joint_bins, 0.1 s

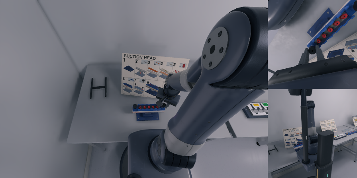R joints 8 17 128 0 35 -159, 306 -35 129, 1 0 -100, 50 87 1, 25. Torso joints 590. Base. Head -2 56. Camera 11 151 744, 56 -2 -83, -3 -100 0

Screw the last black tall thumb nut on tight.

128 128 128 128 128 159 3 128 128 128 128 128 128
